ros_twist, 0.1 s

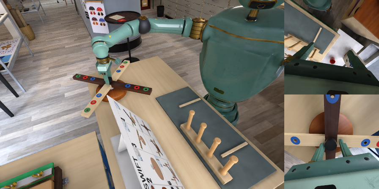R 600 -476 99, 0 0 -100, 74 67 0, 47. L 421 326 278, 0 0 -100, 0 100 0, 110. Base. Camera 918 186 625, -48 -55 -69, -72 69 -5

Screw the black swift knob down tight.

right_twist: {linear: {x: 0.004, y: -0.007, z: 0.002}, angular: {x: 0.02, y: -0.02, z: 0.04}}
right_gripper: {position: 0.047}
left_twist: {linear: {x: 0.000, y: 0.000, z: 0.000}, angular: {x: 0.00, y: 0.00, z: 0.00}}
left_gripper: {position: 0.110}
cmd_vel: {linear: {x: 0.000, y: 0.000}, angular: {z: 0.00}}
